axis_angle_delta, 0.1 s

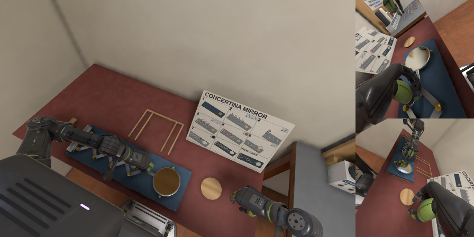R 289 -355 161, 0 0 -100, 33 94 0, 10, tips 15 29 125, 15 64 125, 7 43 74, -10 40 66, -21 39 59. L 279 59 51, 0 0 -100, -31 95 0, 22, tips 15 -28 124, 24 -64 125, 6 -66 125, -10 -40 63, -21 -39 57. Base. Camera 123 -141 838, 52 18 -84, 41 -91 6

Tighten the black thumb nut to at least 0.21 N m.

right position: 0.0 0.0 0.0; rotation: -0.96 0.27 0.07 0.1; gripper: 1.0; thumb: 0.0 0.0 0.0; index: 0.0 0.0 0.0; middle: 0.0 0.1 -0.1; ring: 0.0 0.0 0.0; little: 0.1 -0.1 -0.1
left position: 0.0 0.0 0.0; rotation: 0.01 0.01 -1.00 5.5; gripper: 0.7; thumb: 0.1 -1.1 -0.2; index: -0.1 0.5 -0.1; middle: 0.0 0.6 -0.2; ring: 0.0 0.0 -0.3; little: 0.1 -0.1 -0.2
base: 0.0 0.0 0.0
